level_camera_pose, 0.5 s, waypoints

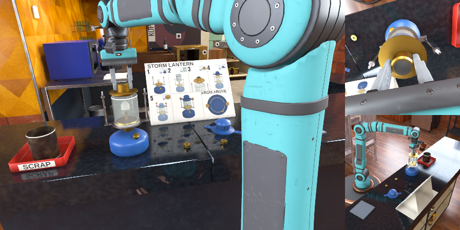R -176 180 755, 0 100 0, -98 0 -18, 41. Camera 1224, -1 36 93, 100 3 0
R456545439500600500402500482041

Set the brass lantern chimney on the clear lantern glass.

R456548439500600500402500482031
